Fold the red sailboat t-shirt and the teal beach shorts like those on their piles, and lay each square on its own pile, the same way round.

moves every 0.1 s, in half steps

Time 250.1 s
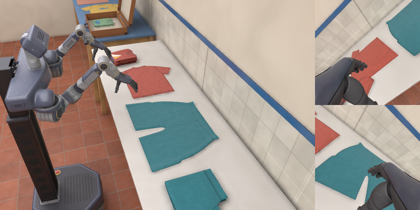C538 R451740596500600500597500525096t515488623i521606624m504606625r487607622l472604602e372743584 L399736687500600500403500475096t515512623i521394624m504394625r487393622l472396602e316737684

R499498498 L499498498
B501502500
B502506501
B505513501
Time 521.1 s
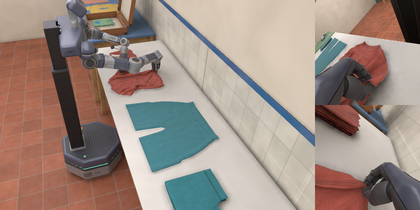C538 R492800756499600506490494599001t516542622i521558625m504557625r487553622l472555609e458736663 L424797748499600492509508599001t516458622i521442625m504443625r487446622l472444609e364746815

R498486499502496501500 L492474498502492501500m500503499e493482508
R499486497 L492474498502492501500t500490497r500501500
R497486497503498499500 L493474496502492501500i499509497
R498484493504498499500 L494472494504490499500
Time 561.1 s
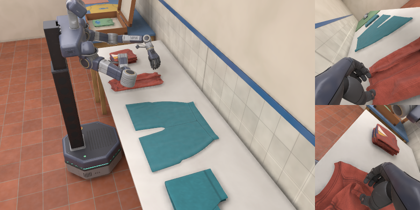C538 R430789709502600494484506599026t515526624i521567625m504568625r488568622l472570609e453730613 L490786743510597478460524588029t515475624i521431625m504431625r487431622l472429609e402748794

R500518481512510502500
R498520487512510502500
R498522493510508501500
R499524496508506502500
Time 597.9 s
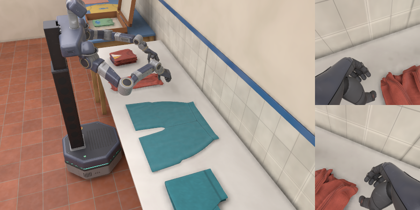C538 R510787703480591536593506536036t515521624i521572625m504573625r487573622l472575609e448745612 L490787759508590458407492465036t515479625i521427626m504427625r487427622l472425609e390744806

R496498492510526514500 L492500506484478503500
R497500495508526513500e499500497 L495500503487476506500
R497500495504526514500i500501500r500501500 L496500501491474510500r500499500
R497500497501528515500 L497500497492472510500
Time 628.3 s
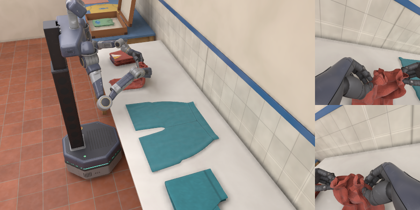C538 R473773705473556578595503530000t517542622i521558625m504557624r488554622l473555610e413771602 L462773736527556421406496465000t517457623i521443626m504443624r487448622l472446609e357769801

R465492486508486482500e456512494 L463492490507514479500
R464494488507486479500e455514496 L463494490507514479500
R464496488507484479500 L461496489509514480500
R462498488505484478500 L462498488511516480500
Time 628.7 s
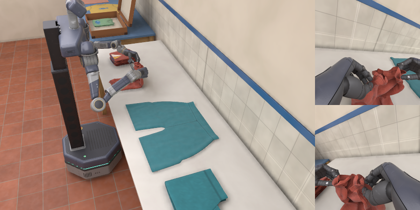C538 R465772702473556578590487541000t517543622i521558625m504557624r488554622l473555610e403774601 L454772734527556422404514476000t517457623i521443626m504443624r487448622l472446609e347769801

R462502488503484478500 L464500488511518480500
R463504490501482477500 L464504488511518480500e474464527
R463504490501482477500 L464506488513518481500
R464508488501482477500 L464508488514518482500
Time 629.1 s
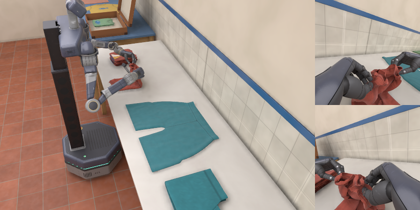C538 R457773699473559576581471551000t517543622i521558625m504557624r488554622l473555610e394777601 L446773732525560424405529491000t517457623i521443626m504443624r487448622l472446609e341762805

R464510488502480475500 L462508488514518482500
R464510488502480475500e470500501 L464512488513518481500
R465512491502482475500e476492490 L466514487513518481500
R465514491502482475500e481484481 L468514488515518480500
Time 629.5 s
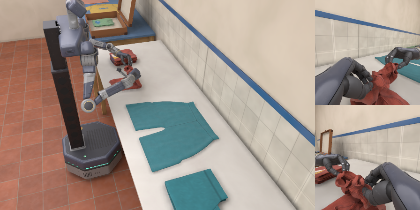C538 R450776697474563573566456561000t517543622i521558625m504557624r488554622l473555610e387777601 L439777729525564427410543507000t517457623i521443626m504443624r487448622l472446609e335759806

R468516489501482477500e486482479 L468514488515520480500
R470516488499482477500e494478473 L468514489514520482500
R471514491499482477500e501474471 L470514490514520482500
R471514491501480479500e503480478 L472512489513520481500
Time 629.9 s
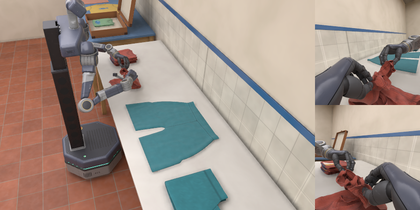C538 R444779695476568570549446569000t517543622i521557625m504557624r488554622l473555610e385772595 L432780727524568430419553524000t517457623i521443626m504443624r487448622l472446609e328766799

R473516491500480481500e504486487 L474514489512520483500
R475516494498480480500e507486485 L475516492513520485500
R475516494498480480500e513482481 L475518492515520486500
R475518494500480481500e515478480 L477518493513520485500
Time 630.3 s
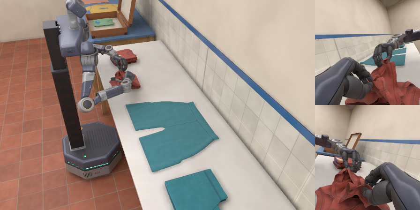C538 R438783693476572565529441575000t517543622i521557625m504557624r488554622l473555610e386768592 L427784725522572434431559541000t517457623i521443626m504444624r487448622l472446609e326768795

R477518493500482481500e515478480 L479518493513518487500
R479518493499482483500e517478480 L479518493513518487500
R481516494499484483500e520478483 L479518493511518487500
R480516496499484485500e520476483 L482516492510516489500
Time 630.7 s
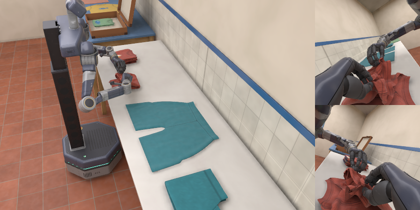C538 R434788692478575562511439578000t517543622i521557625m504557624r488554622l473555610e390763588 L423788724520575437443561555000t517457623i521443626m504444624r487448622l472446609e326769794

R482518496499484485500e522478484 L483516494509514490500
R485516495499486485500e515488492 L485516495509514490500
R487514496500488487500e504498499 L487516496509512490500
R486514498499488489500e504502501 L487514496508512490500
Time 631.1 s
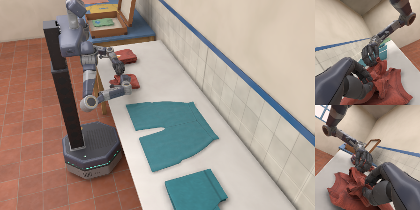C538 R431791691479578559497439579000t517543622i521557625m504557624r488554622l473555610e393761586 L420792723520578441454561565000t517457623i521443626m504444624r487448622l472446609e327769794

R488514498499490489500 L489512496507510492500
R492508498500494494500 L492508498504506495500
hold
hold
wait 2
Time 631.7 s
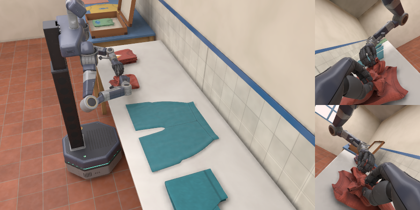C538 R430793691480579558491439579000t517543622i521557625m504557624r488554622l473555610e393761586 L419793723520579442458561568000t517457623i521443626m504444624r487448622l472446609e327770794

R496500499501498498500 L496498501501502498500
R497500497501494496500 L494500500501506496500
R496500494502494494500 L493500502502506494500
R494500494502494494500 L493500502502506494500
